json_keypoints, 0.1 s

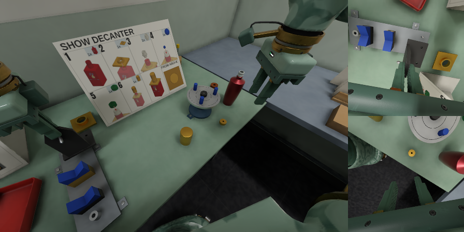R 392 -320 984, 0 -1 -100, 92 -38 0, 36. L 448 199 963, 0 0 -100, 94 33 -1, 8. Base. Camera 214 -23 1207, 61 -19 -77, -31 -95 0
{"right": {"points": [391.3, -319.3, 1104.2, 365.5, -309.5, 984.0, 417.7, -331.0, 984.3]}, "left": {"points": [448.4, 199.2, 1082.6, 460.9, 203.2, 962.5, 434.8, 194.1, 962.7]}, "base": [0.0, 0.0, 0.000]}

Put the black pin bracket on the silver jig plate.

{"right": {"points": [391.2, -319.5, 1103.9, 365.4, -309.8, 983.7, 417.6, -331.3, 984.0]}, "left": {"points": [441.9, 223.5, 1076.6, 450.9, 226.5, 956.6, 431.9, 219.0, 956.7]}, "base": [0.0, 0.2, 0.000]}
